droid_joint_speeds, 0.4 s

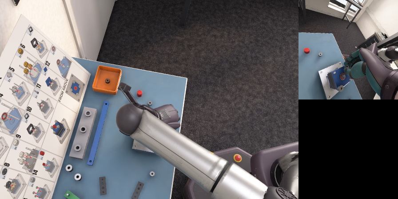R joints -12 50 -64 79 12 93 117, 430 -256 108, 1 -1 -100, -97 -24 -1, 7, tips 14 35 124, 24 57 125, 6 57 125, -10 43 56, -22 42 51. Torso joints 610. Base. Camera 584 14 925, -15 -40 -91, -97 24 6

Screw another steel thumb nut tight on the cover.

[0.05, 0.02, -0.01, -0.06, 0.07, 0.11, 0.13, 0.92, -0.004, -0.020, 0.006, 0.001, 0.012, 0.003, 0.000, 0.010, 0.003, 0.000, 0.000, 0.000, 0.000, 0.000, 0.000, 0.000, 0.000, 0.000, 0.000]
